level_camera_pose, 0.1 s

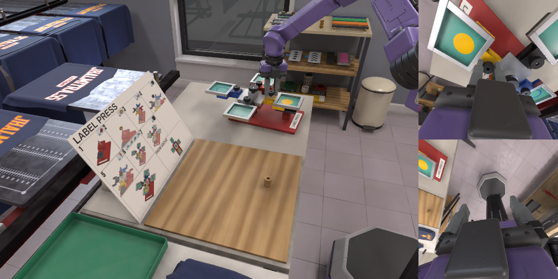R 616 303 1061, 0 100 0, 94 0 35, 94. L 223 571 1086, 0 100 0, -100 0 -5, 25. Base. Camera 693, -2 59 81, 100 4 0
R654576515500600500594500535094 L556643522500600500400500495025 B500500500

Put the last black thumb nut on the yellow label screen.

L556644522500600500401500486000
